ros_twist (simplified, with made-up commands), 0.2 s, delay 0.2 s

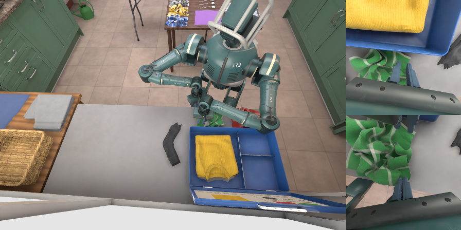R 282 -69 810, 17 18 -97, 73 -69 0, 2. L 381 -7 838, 9 2 -100, 28 -96 0, 16. Base. Camera 804 50 1725, -39 -24 -89, -43 90 -5

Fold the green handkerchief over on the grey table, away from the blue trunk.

right_twist: {linear: {x: 0.000, y: 0.000, z: 0.000}, angular: {x: 0.00, y: 0.00, z: 0.00}}
right_gripper: {position: 0.002}
left_twist: {linear: {x: 0.000, y: 0.006, z: -0.051}, angular: {x: -0.02, y: 0.05, z: 0.12}}
left_gripper: {position: 0.036}
cmd_vel: {linear: {x: 0.000, y: 0.000}, angular: {z: 0.00}}
